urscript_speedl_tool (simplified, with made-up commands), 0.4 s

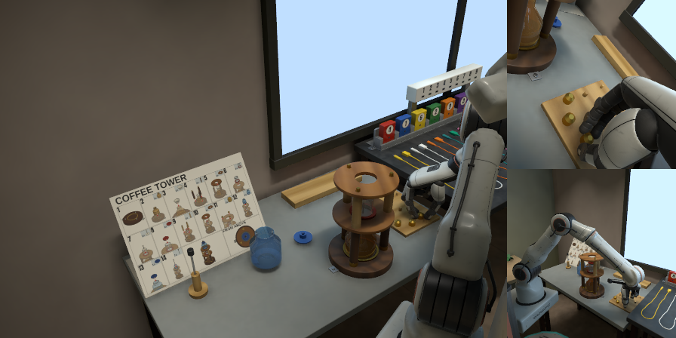R 484 902 1148, 0 100 -1, -86 0 52, 15, tips 21 47 177, 34 81 178, 9 85 178, -14 57 94, -30 56 85. Base. Camera 935, -4 52 85, 100 7 0

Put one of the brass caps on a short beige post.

speedl(in_tool([0.000, 0.000, 0.000, 0.00, 0.00, 0.00]), a=5)
rq_move(255)
set_thumb([0.002, 0.025, -0.004])
set_index([-0.001, -0.005, -0.002])
set_middle([-0.002, -0.013, -0.002])
set_ring([0.000, 0.000, -0.010])
set_little([0.002, -0.001, -0.010])
set_base([0.000, 0.000, 0.000])
